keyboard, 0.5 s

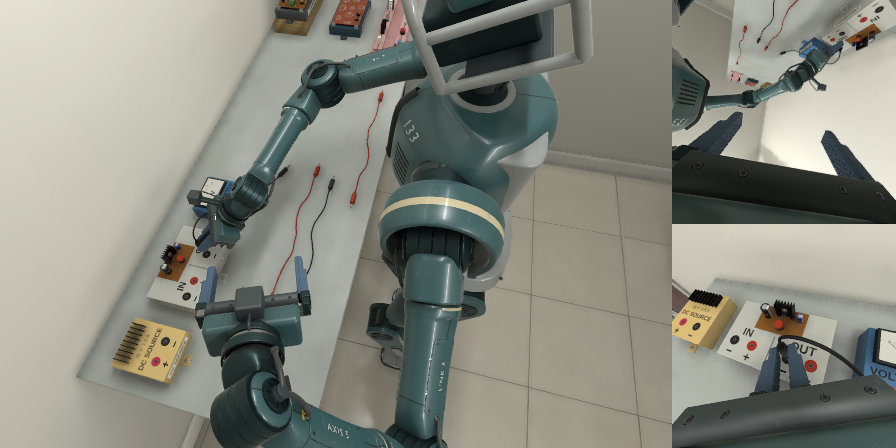R -357 815 436, -68 71 -18, -26 -1 97, 12. L -141 512 227, -16 41 90, -99 -8 -14, 110. Base. Camera 909, -5 86 51, 100 5 0

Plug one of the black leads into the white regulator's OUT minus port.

R> a1 f5 x12
